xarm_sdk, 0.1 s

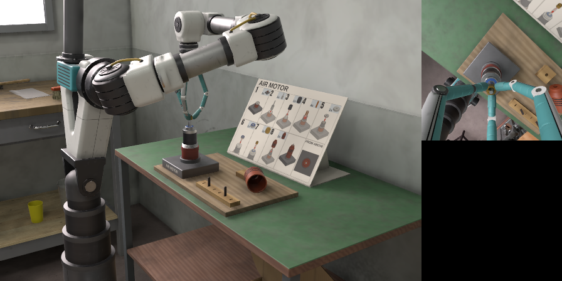R 370 -8 1017, 0 0 -100, 17 -99 0, 12, tips 0 -13 199, 10 6 198, -10 6 198. Camera -433 -1378 1424, 52 80 -30, 84 -54 0
arm.set_servo_cartesian([369.6, -8.2, 1017.0, 180.0, 0.1, 9.8])
arm.set_gripper_position(58)
arm.move_thumb(0.0, -13.2, 198.7)
arm.move_index(10.3, 6.3, 198.4)
arm.move_middle(-10.1, 6.3, 198.3)

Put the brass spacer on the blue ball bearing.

arm.set_servo_cartesian([369.9, -8.7, 999.1, 180.0, 0.1, 9.8])
arm.set_gripper_position(0)
arm.move_thumb(0.0, -3.0, 195.6)
arm.move_index(-1.3, -0.8, 193.7)
arm.move_middle(1.4, -1.3, 193.9)
